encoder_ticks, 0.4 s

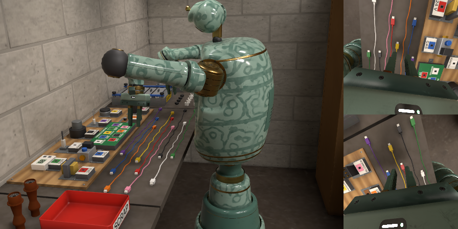R joints 87 73 -82 128 129 -132 16, 359 -367 154, -3 -25 -97, -100 8 1, 23. L joints 114 33 -111 124 129 -106 30, 367 166 158, 2 26 -97, 100 -3 1, 23. Torso joints 364. Base. Camera -175 1464 641, 27 -91 -31, -96 -27 -4
3036,2879,1120,3501,3514,550,2233,23,3350,2420,785,3464,3516,844,2386,23,364,0,0,2048

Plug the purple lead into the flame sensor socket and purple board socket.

3037,2877,1119,3501,3515,549,2235,23,3349,2420,785,3463,3516,844,2386,23,364,43,-23,2069
